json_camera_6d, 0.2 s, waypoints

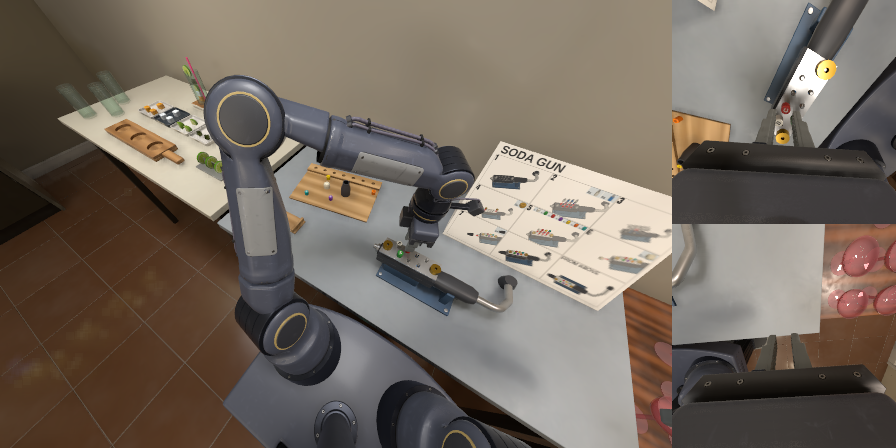R 513 295 327, 0 58 81, 84 44 -32, 20. L 185 45 557, 0 58 81, -18 80 -57, 22. Base. Head 33 54. Camera 620, 0 -58 -81
{"right": {"position": [0.513, 0.295, 0.327], "rotation": [0.543, -0.684, 0.487, 0.840, 0.441, -0.317], "gripper": 0.020}, "left": {"position": [0.185, 0.045, 0.557], "rotation": [0.983, 0.149, -0.104, -0.182, 0.800, -0.571], "gripper": 0.022}, "base": [0.000, 0.000, 0.000], "head": [0.567, 0.948]}

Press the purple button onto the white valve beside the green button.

{"right": {"position": [0.513, 0.295, 0.327], "rotation": [0.543, -0.684, 0.487, 0.840, 0.441, -0.318], "gripper": 0.020}, "left": {"position": [0.166, 0.015, 0.557], "rotation": [0.976, 0.177, -0.123, -0.216, 0.794, -0.568], "gripper": 0.022}, "base": [0.000, 0.000, 0.000], "head": [0.567, 0.948]}
